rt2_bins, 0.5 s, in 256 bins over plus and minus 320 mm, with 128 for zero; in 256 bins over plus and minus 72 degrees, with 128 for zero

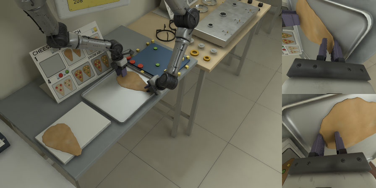R -71 149 22, 22 10 -97, 88 42 24, 30. L 112 239 26, -64 -30 -71, 64 31 -70, 14. Base. Camera 1030 -253 1065, -62 30 -72, 43 90 1

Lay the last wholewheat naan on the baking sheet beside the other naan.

0 125 127 141 128 127 128 158 139 133 140 128 128 128 156 128 128 128
